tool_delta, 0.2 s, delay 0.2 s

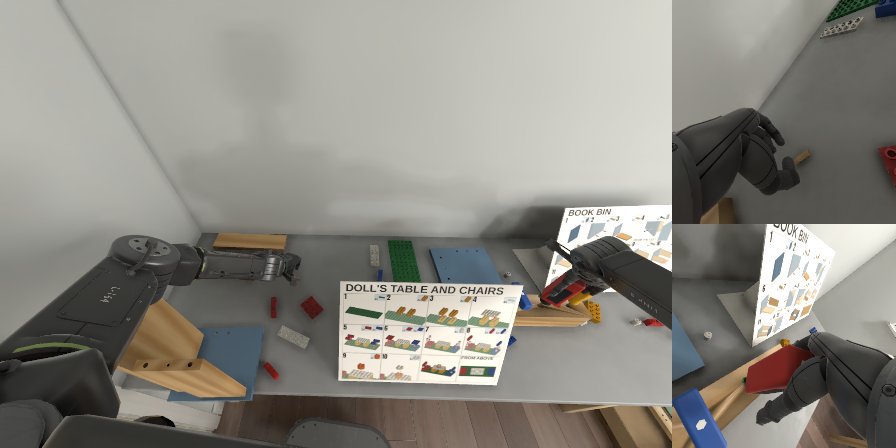R 605 586 311, -7 99 -8, 94 9 33, 78, tips 13 -4 105, 18 89 104, 3 83 106, -11 82 102, -23 80 90. L -146 736 450, 0 100 0, -36 0 -93, 10, tips 14 -24 90, 14 -56 92, 6 -36 63, -8 -34 55, -18 -33 50. Base. Camera 1529, 0 73 68, 100 0 0

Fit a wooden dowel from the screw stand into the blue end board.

R499495465500500499497t500500500i500496501m500500500r500500500l500502499 L503506443504501502499t500500500i500500500m500500500r500501501l500500500 B500500500
